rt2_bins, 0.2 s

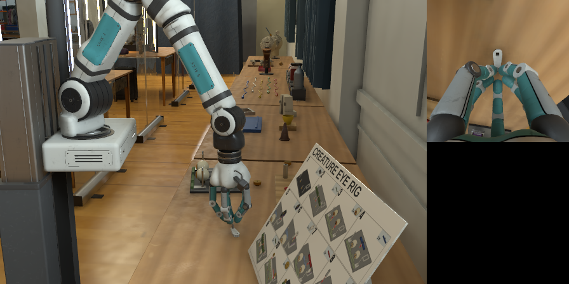R 460 -180 41, 5 -1 -100, -77 64 -4, 15, tips 0 -16 146, 14 -4 147, 9 13 146, -9 12 146, -14 -5 147. Base. Camera 401 -1312 551, 1 96 -26, 100 -1 0

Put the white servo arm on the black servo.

0 129 127 117 130 136 128 230 128 128 128 128 128 128 128 128 128 128 128 128 128 128 128 128 128 128
